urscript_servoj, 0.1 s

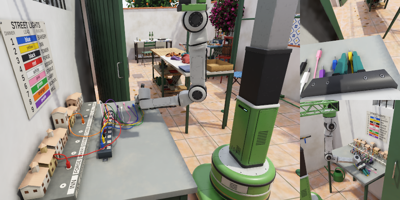R joints 13 -12 11 90 -54 -59 -98, 589 -348 21, 9 -81 -57, -99 -10 -1, 21. Torso joints 591. Base. Camera 681 929 562, -12 -92 -38, -99 15 -3
servoj([0.2301, -0.2089, 0.1904, 1.5722, -0.9348, -1.0214, -1.7031])
rq_move(199)
set_torso([0.591])
set_base([0.000, 0.000, 0.0000])

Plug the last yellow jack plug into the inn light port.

servoj([0.2308, -0.2073, 0.1932, 1.5632, -0.9377, -1.0135, -1.6972])
set_base([0.000, 0.000, 0.0001])
